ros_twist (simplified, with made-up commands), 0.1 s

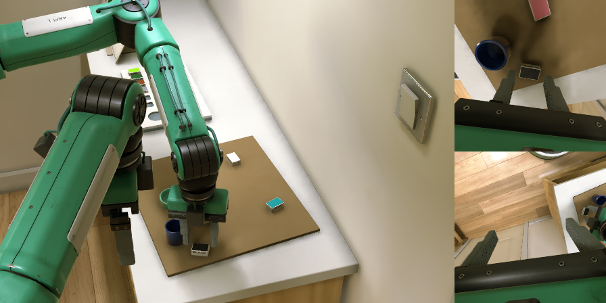R 438 -246 327, 0 0 -100, 0 100 0, 110. L 556 -14 48, 0 0 -100, 97 -25 0, 45. Camera 505 -909 974, 9 78 -62, 99 -13 -1

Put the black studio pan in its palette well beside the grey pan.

right_twist: {linear: {x: 0.000, y: 0.000, z: 0.000}, angular: {x: 0.00, y: 0.00, z: 0.00}}
right_gripper: {position: 0.110}
left_twist: {linear: {x: -0.002, y: -0.001, z: -0.020}, angular: {x: 0.00, y: 0.00, z: 0.00}}
left_gripper: {position: 0.045}
